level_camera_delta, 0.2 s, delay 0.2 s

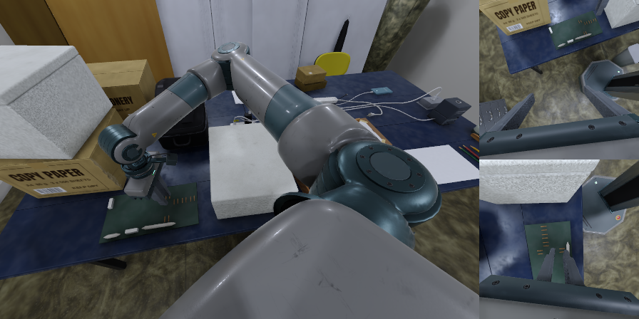R -247 538 262, 2 100 0, -4 0 -100, 21. L -518 334 -139, 1 95 30, 100 0 -1, 128. Base. Head -45 52. Camera 1447, 0 78 62, 100 0 0

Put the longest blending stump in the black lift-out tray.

R445580455500479502500 L500500500 B500500500 E501499
